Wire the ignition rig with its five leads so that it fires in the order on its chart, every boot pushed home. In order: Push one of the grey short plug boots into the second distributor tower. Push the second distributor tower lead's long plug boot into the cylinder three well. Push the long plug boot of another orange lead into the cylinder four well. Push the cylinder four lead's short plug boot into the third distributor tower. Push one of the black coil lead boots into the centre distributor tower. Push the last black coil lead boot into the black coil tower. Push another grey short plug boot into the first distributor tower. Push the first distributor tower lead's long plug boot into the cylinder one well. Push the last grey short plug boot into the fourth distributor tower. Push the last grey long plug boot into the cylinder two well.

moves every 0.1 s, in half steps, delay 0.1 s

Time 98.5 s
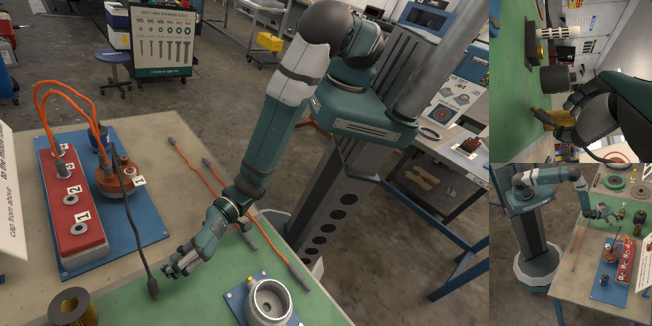C539 R490628314427563473497458410029t515525624i521569625m504569625e542520374

R501502497
R497508488497500499500
R490518478
R482530469497500497500
R478540464
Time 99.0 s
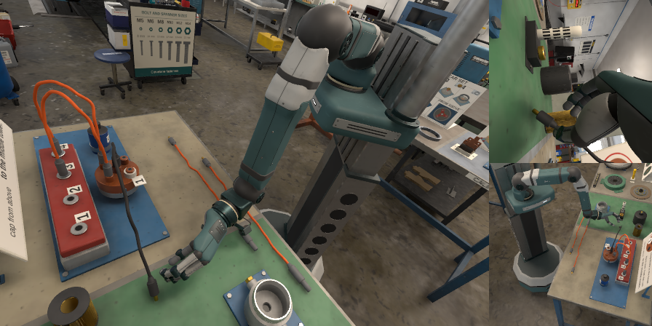C539 R489630312427563472497456410029t515525624i521569625m504569625e542522374

R477536473498502496500
R480528485
R484518494
R488512497498502501500
hold
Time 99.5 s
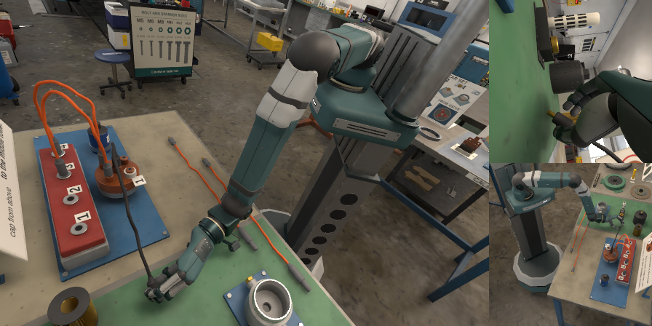C539 R484638306428564472495455411029t515525624i521569625m504569625e541533373

R498502501500500500500
hold
hold
Rt500504500i500495500m500496501
hold
Rt500504500i500495500m500495500
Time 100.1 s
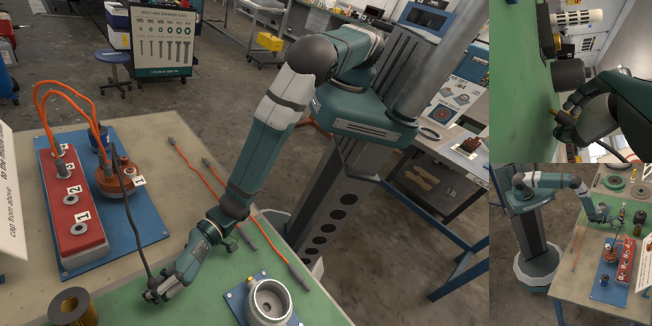C539 R483639306428564472494455411027t516526624i521568625m504568625e540534374

Rt500504500i500495500m500494500
Rt499504500i500495500m500494500
Rm500495500
R500500500t500499500i500500499m500494500
Rt500505499i500495499m500498499
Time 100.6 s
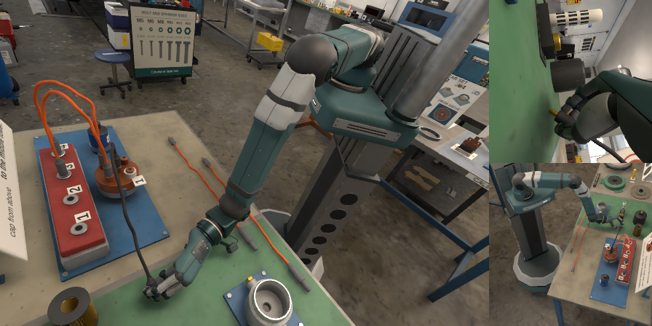C539 R483639306428564472494455411016t515530625i521562626m504560626e541534374

Rt501515496i499490497m500497498
Rt502523492i499486495m500495496
Rt502523491i499485494m500493496
Rt502522492i499484494m501492496
hold
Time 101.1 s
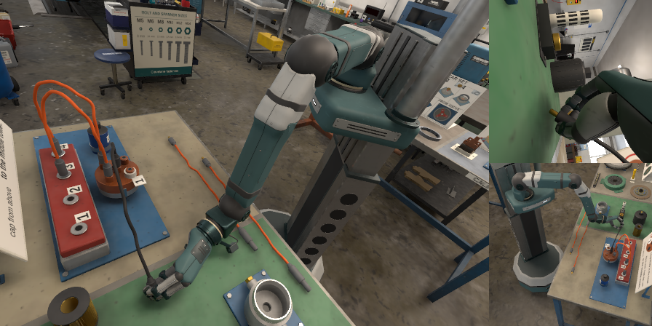C539 R483639306428564472494455411013t515532624i521560625m504559625e541534374

hold
R500484500m500492497
R502462504
R510432522503500503500
R520414546506500508500
